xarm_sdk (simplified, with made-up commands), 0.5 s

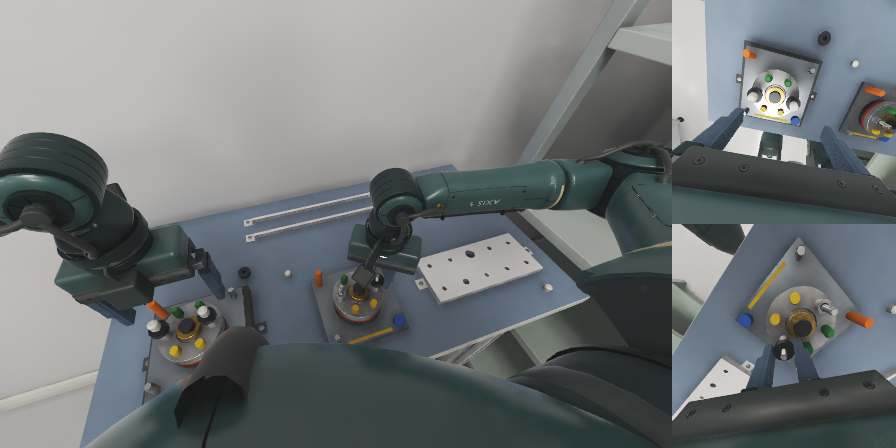R 328 -182 85, 0 0 -100, 57 82 0, 26. L 330 134 189, 0 -1 -100, -1 -100 1, 107. Base. Camera 104 -25 531, 64 -21 -74, -32 -95 0
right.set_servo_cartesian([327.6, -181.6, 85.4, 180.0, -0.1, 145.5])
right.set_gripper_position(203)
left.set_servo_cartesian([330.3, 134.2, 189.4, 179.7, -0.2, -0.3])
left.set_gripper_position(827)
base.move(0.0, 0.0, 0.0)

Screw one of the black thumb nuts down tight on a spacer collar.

right.set_servo_cartesian([327.6, -181.6, 85.4, 180.0, -0.1, 91.3])
right.set_gripper_position(0)
left.set_servo_cartesian([330.3, 134.1, 189.5, 179.7, -0.2, -0.3])
base.move(-0.1, -0.1, 0.0)
